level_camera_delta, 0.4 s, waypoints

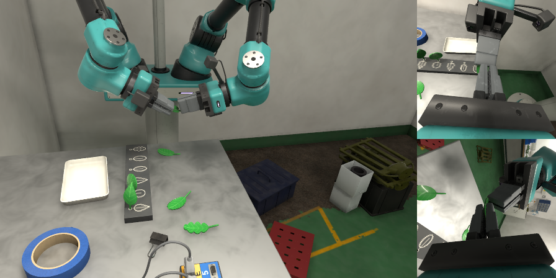R -88 341 735, 86 51 8, 51 -86 6, 4. L -48 337 743, -95 28 -11, -12 0 99, 3. Camera 504, 3 51 86, 100 -5 0

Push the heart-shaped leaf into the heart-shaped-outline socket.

R500500500500500500496 L500500500500500500525
